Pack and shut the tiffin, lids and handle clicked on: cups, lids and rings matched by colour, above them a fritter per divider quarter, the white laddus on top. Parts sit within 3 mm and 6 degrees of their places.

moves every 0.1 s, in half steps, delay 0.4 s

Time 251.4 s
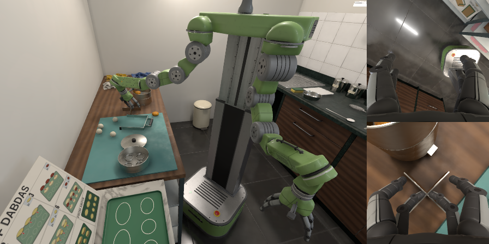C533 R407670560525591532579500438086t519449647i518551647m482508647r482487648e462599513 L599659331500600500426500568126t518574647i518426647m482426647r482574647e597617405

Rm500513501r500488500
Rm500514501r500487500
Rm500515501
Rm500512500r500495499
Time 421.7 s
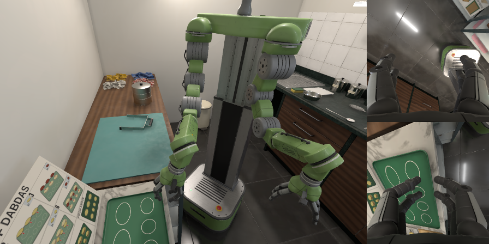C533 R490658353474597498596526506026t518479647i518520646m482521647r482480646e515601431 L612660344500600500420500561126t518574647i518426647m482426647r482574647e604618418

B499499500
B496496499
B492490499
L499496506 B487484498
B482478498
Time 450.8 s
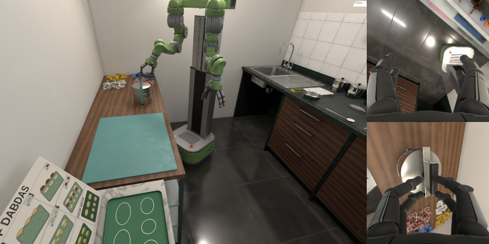C533 R431617598450586491415450485025t519482646i518523647m482523646r482482646e488578676 L556632511500600500429500571126t518574647i518426647m482426647r482574647e557589586

R519488504
R511492505
R509494505
hold
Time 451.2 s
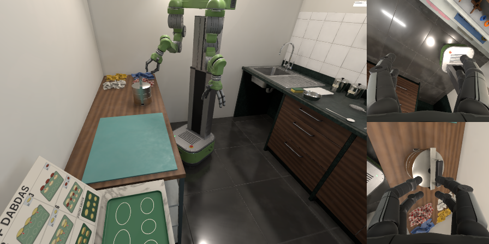C533 R440610600450586491415449485025t519482646i518523647m482523646r482482646e488577678 L556632512500600500429500571126t518574647i518426647m482426647r482574647e557589586

R502498504
hold
hold
hold
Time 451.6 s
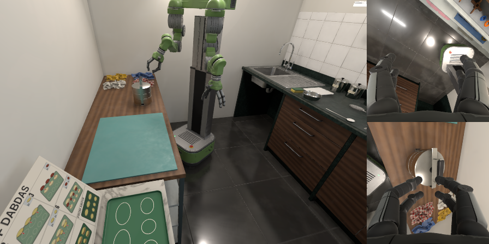C533 R442609600450586491415450485025t519482646i518523647m482523646r482482646e488576679 L556632512500600500429500571126t518574647i518426647m482426647r482574647e557589586

hold
hold
hold
hold
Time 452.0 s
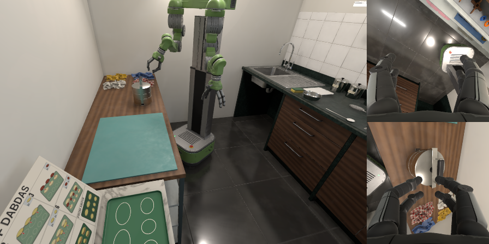C533 R442609600451586491415450485025t519482646i518523647m482523646r482482646e488576679 L556632512500600500429500571126t518574647i518426647m482426647r482574647e557589586

hold
hold
hold
hold
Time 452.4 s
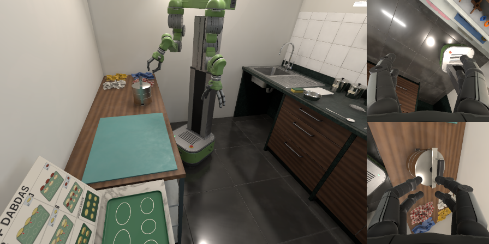C533 R442609600451586491415450485025t519482646i518523647m482523646r482482646e488576679 L556632512500600500429500571126t518574647i518426647m482426647r482574647e557589586

done
